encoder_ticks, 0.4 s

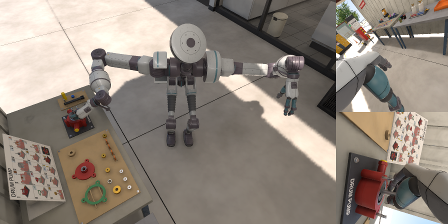R joints 129 113 -95 130 18 -92 21, 406 -788 99, -38 -80 -46, 90 -44 2, 15, tips 21 41 153, 33 76 155, 8 77 154. L joints 8 78 71 118 88 -97 17, 508 568 259, 0 0 -100, -100 0 0, 119, tips 21 14 152, 30 -130 154, 6 -130 154. Torso joints 275. Base. Camera 1401 -158 1230, -66 1 -75, 2 100 0
3513,3329,963,3528,2253,1001,2290,15,21,41,153,33,76,155,8,77,154,2138,2939,2857,3396,3051,947,2246,119,21,14,152,30,-130,154,6,-130,154,275,0,0,2048

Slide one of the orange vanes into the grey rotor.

3523,3315,991,3538,2285,969,2283,38,21,29,153,33,87,155,9,88,155,2138,2939,2857,3396,3051,947,2246,119,21,14,152,30,-130,154,6,-130,154,274,0,0,2048
